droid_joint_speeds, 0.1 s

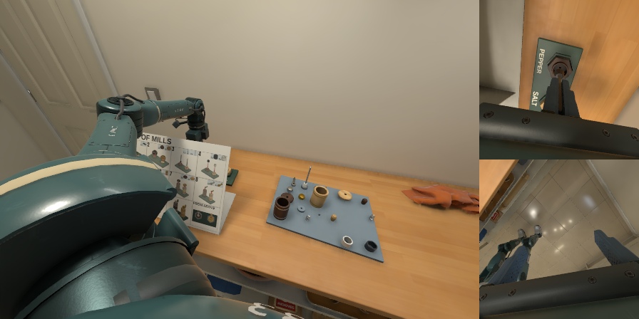R joints 134 4 110 78 41 83 110, 390 -546 1253, 0 0 -100, 0 -100 0, 110. L joints 94 75 -112 54 -78 77 97, 404 659 997, -1 0 -100, 86 51 -1, 5. Torso joints 500. Base. Head 47 37. Camera 89 63 1442, 55 58 -60, 73 -68 0

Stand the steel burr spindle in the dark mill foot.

[0.00, 0.00, 0.00, 0.01, 0.00, 0.00, 0.00, 0.00, -0.26, -0.03, 0.01, -0.12, 0.21, -0.23, -0.14, 1.00, 0.000, 0.000, 0.000, 0.00, 0.00, 0.00]
